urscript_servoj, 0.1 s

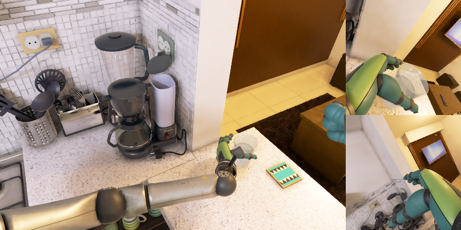R joints 77 33 -8 107 -82 68 -112, 417 -119 612, -21 96 -18, 87 27 40, 96, tips 15 -12 123, 21 106 124, 4 106 125, -13 107 122, -28 104 102. L joints 56 7 -45 48 -34 -63 158, 845 224 84, 95 -3 -33, -4 -100 -2, 96, tips 15 12 123, 21 -106 124, 4 -106 125, -13 -107 122, -28 -104 102. Camera 271 -150 767, 45 62 -64, 81 -59 0
servoj([1.3368, 0.5831, -0.1380, 1.8738, -1.4235, 1.1916, -1.9582]) # right
rq_move(0) # right
set_thumb([0.015, -0.012, 0.123]) # right
set_index([0.021, 0.106, 0.124]) # right
set_middle([0.004, 0.106, 0.125]) # right
set_ring([-0.013, 0.107, 0.122]) # right
set_little([-0.028, 0.104, 0.102]) # right
servoj([0.9791, 0.1306, -0.7773, 0.8350, -0.5852, -1.1036, 2.7587]) # left
rq_move(0) # left
set_thumb([0.015, 0.012, 0.123]) # left
set_index([0.021, -0.106, 0.124]) # left
set_middle([0.004, -0.106, 0.125]) # left
set_ring([-0.013, -0.107, 0.122]) # left
set_little([-0.028, -0.104, 0.102]) # left

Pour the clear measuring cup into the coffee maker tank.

servoj([1.0058, 0.1047, -0.7786, 0.7561, -0.5963, -1.0692, 2.7826]) # left
